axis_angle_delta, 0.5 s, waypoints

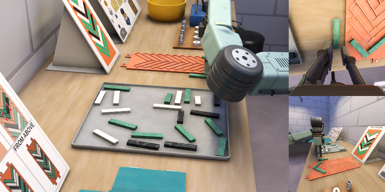R 546 -151 41, 0 -11 -99, -3 -99 11, 20. Base. Camera 564 1111 586, 13 -88 -46, -99 -15 1

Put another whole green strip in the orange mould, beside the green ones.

position: -0.1 0.0 -1.9; rotation: -0.05 0.06 -1.00 1.0
